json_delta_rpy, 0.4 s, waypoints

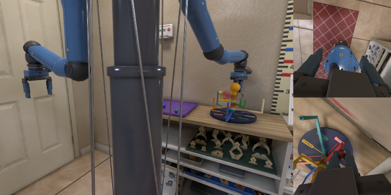R 349 -733 152, 0 0 -100, 13 -99 0, 18. L 279 451 186, 2 3 -100, 76 -65 0, 94. Base. Camera -613 29 339, 97 -15 -21, -15 -99 -1

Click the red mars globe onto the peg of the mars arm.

{"right": {"position": {"x": -0.8, "y": -0.2, "z": -5.7}, "rotation": {"roll": 0.0, "pitch": -0.1, "yaw": 0.0}, "grip": 0.00}, "left": {"position": {"x": 0.0, "y": -0.1, "z": 0.0}, "rotation": {"roll": 0.1, "pitch": 0.1, "yaw": 0.0}}}
